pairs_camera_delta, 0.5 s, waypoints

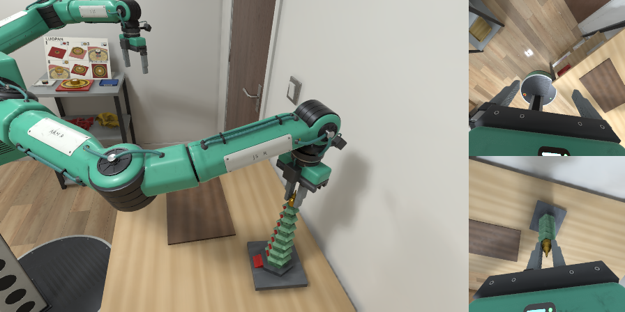R 143 104 623, -8 82 57, 60 50 -63, 19. L -412 -373 1081, -8 82 57, 79 39 -47, 110. Base. Camera 706, 7 -82 -57

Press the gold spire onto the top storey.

R: position x=+1 y=+9 z=+5 rotation rx=-0.1 ry=-0.2 rz=+0.2 grip=-19 | L: position x=+2 y=+1 z=+0
